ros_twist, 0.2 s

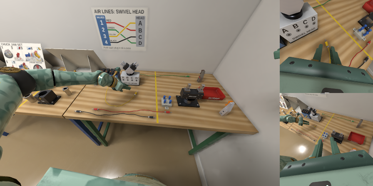R 429 -329 1335, 58 50 -65, 65 -76 0, 26. L 616 170 984, 51 -52 -68, -71 -71 1, 25. Base. Camera 128 12 1434, 70 10 -71, 14 -99 0

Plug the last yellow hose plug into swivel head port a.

right_twist: {linear: {x: 0.000, y: 0.000, z: 0.000}, angular: {x: 0.00, y: 0.00, z: 0.00}}
right_gripper: {position: 0.026}
left_twist: {linear: {x: -0.022, y: -0.045, z: -0.125}, angular: {x: -0.01, y: -0.02, z: -0.36}}
left_gripper: {position: 0.025}
cmd_vel: {linear: {x: 0.000, y: 0.000}, angular: {z: 0.00}}
